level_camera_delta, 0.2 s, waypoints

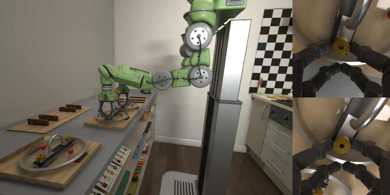R -167 285 1000, 0 100 0, 96 0 28, 19, tips 19 -16 146, 18 19 147, -18 9 143, -18 -9 143. L -214 285 765, 0 100 0, 100 0 7, 20, tips 18 17 146, 18 -19 146, -18 -6 146, -18 5 147. Base. Camera 344, 1 22 98, 100 -3 0

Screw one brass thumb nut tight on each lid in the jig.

R500499500500505500485t500507497i500489496m500499499r500501499 L499499501500503500483t500485493i500523490m500520488r500479487 B500500500
